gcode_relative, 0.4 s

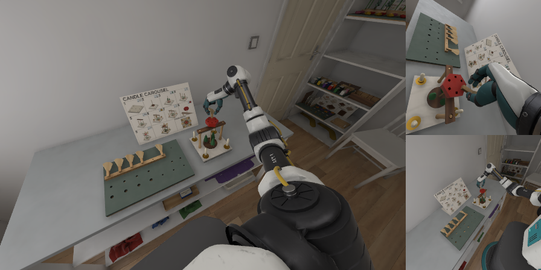R 532 -454 231, 7 7 -100, 62 78 9, 21, tips 15 27 124, 24 63 126, 7 63 125, -10 43 57, -22 41 52. Base. Head -36 45. Camera 72 -54 683, 56 -41 -72, -59 -81 1

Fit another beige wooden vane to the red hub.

G91 G1 X12.3 Y63.1 Z28.0 A-0.1 B0.1 C3.3 S23.8
M100 (thumb) 0.1 2.4 -0.1
M100 (ring) 0.1 -2.3 4.4
M100 (little) -0.2 0.7 4.8
